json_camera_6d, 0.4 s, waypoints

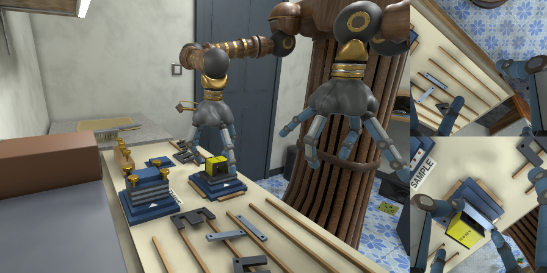R 20 59 746, -3 94 34, 88 -14 46, 75, tips 0 -46 178, 116 0 177, 0 48 179, -116 0 177. L 294 48 544, -2 95 31, 87 -13 47, 88, tips 0 54 179, 146 0 157, 0 -54 179, -146 0 158. Camera 391, 2 -95 -31
{"right": {"position": [0.020, 0.059, 0.746], "rotation": [-0.481, -0.308, 0.821, 0.876, -0.139, 0.461], "gripper": 0.075, "thumb": [0.000, -0.046, 0.178], "index": [0.116, 0.000, 0.177], "middle": [0.000, 0.048, 0.179], "ring": [-0.116, 0.000, 0.177]}, "left": {"position": [0.294, 0.048, 0.544], "rotation": [-0.489, -0.279, 0.827, 0.872, -0.134, 0.471], "gripper": 0.088, "thumb": [0.000, 0.054, 0.179], "index": [0.146, 0.000, 0.157], "middle": [0.000, -0.054, 0.179], "ring": [-0.146, 0.000, 0.158]}}

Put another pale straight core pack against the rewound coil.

{"right": {"position": [0.020, 0.075, 0.752], "rotation": [-0.474, -0.306, 0.825, 0.880, -0.133, 0.456], "gripper": 0.060, "thumb": [0.000, -0.034, 0.174], "index": [0.115, 0.000, 0.177], "middle": [0.000, 0.029, 0.172], "ring": [-0.117, 0.000, 0.177]}, "left": {"position": [0.293, 0.048, 0.544], "rotation": [-0.489, -0.278, 0.827, 0.872, -0.134, 0.470], "gripper": 0.088, "thumb": [0.000, 0.054, 0.179], "index": [0.146, 0.000, 0.157], "middle": [0.000, -0.054, 0.179], "ring": [-0.146, 0.000, 0.158]}}
